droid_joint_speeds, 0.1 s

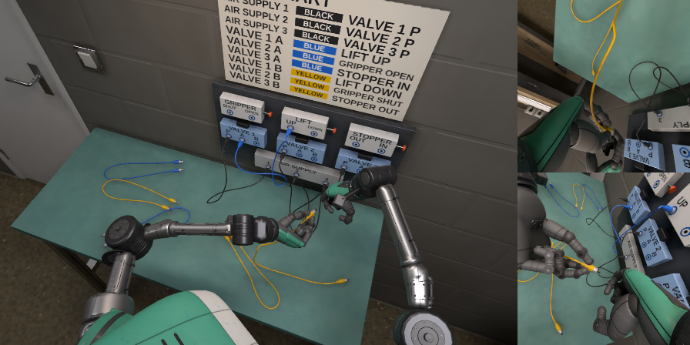R joints 122 37 -94 69 115 -86 -20, 588 -168 225, -23 -17 -96, 54 80 -27, 12, tips 17 28 106, 18 66 108, 6 43 74, -10 41 66, -21 39 59. L joints 91 28 -66 113 59 -62 -102, 552 -92 241, 90 -44 -8, 32 50 81, 3, tips 15 -39 124, 24 -57 125, 6 -57 125, -10 -43 56, -22 -42 51. Torso joints 179. Base. Camera 50 -137 1104, 56 20 -80, 34 -94 -1

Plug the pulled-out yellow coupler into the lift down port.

[-0.02, 0.84, -0.20, 1.15, -0.35, 0.73, 0.68, 0.87, 0.000, 0.000, 0.000, 0.000, 0.000, 0.000, 0.000, 0.000, 0.000, 0.000, 0.000, 0.000, 0.000, 0.000, 0.000, 0.02, -0.01, 0.01, -0.01, 0.02, -0.02, -0.01, 1.00, 0.000, 0.000, 0.000, 0.000, 0.000, 0.000, 0.000, 0.000, 0.000, 0.000, 0.000, 0.000, 0.000, 0.000, 0.000, -0.008, 0.000, 0.000, 0.00]
